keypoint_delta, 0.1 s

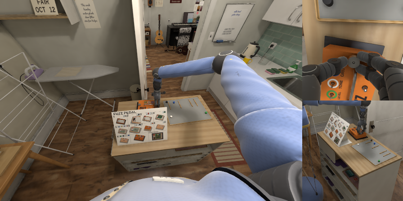R 51 788 695, 0 100 0, 12 0 -99, 17, tips 0 -22 175, 15 19 177, -15 17 177. Base. Camera 869, 0 73 68, 100 0 0

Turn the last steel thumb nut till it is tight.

R498501499484501499517501501t500500500i500500500m500500500 B500500500
